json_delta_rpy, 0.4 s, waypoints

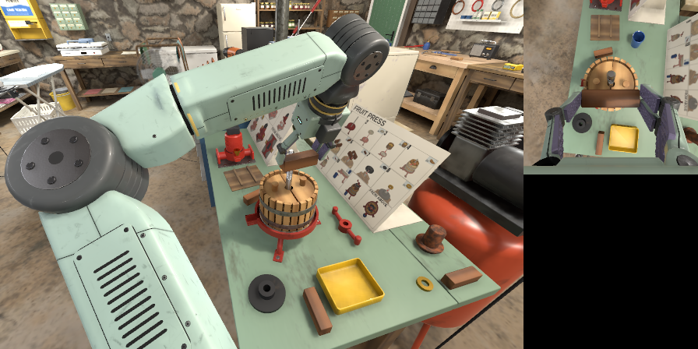R 692 125 297, 31 29 -91, 70 -72 0, 89. Base. Camera 237 33 564, 75 31 -58, 38 -92 0

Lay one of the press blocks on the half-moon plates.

{"arm": {"position": {"x": -4.5, "y": 0.3, "z": -58.0}, "rotation": {"roll": 0.2, "pitch": -0.1, "yaw": -5.2}, "grip": 0.67}, "base": {"forward": -0.2, "left": 0.3, "turn_left": 0.0}}
